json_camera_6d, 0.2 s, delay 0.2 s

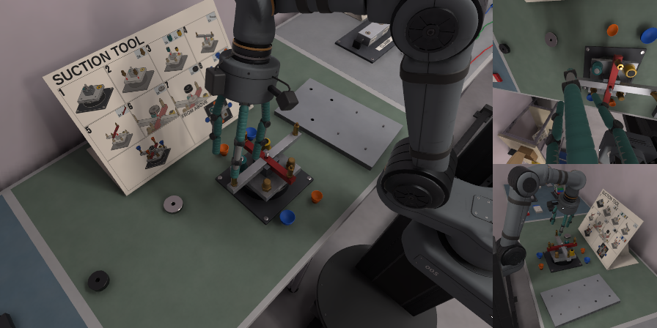R -21 -13 645, -14 80 58, 1 -58 81, 78. Camera 675, 0 -58 -82
{"arm": {"position": [-0.021, -0.013, 0.645], "rotation": [-0.990, -0.119, -0.070, 0.013, -0.582, 0.813], "gripper": 0.078}}

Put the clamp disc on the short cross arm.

{"arm": {"position": [-0.098, -0.011, 0.645], "rotation": [-0.949, -0.301, 0.090, 0.178, -0.279, 0.944], "gripper": 0.082}}
